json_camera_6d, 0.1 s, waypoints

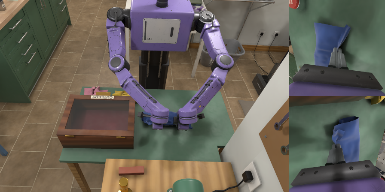R 63 151 1099, -3 32 95, 1 -95 32, 2. L 187 154 1102, -4 33 94, -2 94 -33, 2. Base. Camera 931, 4 -68 -73
{"right": {"position": [0.063, 0.151, 1.099], "rotation": [-0.999, -0.023, -0.023, 0.014, -0.947, 0.321], "gripper": 0.002}, "left": {"position": [0.187, 0.154, 1.102], "rotation": [0.999, 0.033, 0.027, -0.022, 0.945, -0.327], "gripper": 0.002}, "base": [0.000, 0.000, 0.000]}

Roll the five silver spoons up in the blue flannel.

{"right": {"position": [0.063, 0.153, 1.099], "rotation": [-0.999, -0.026, -0.026, 0.015, -0.939, 0.343], "gripper": 0.004}, "left": {"position": [0.187, 0.155, 1.103], "rotation": [0.999, 0.024, 0.030, -0.012, 0.939, -0.343], "gripper": 0.000}, "base": [0.000, 0.000, 0.001]}
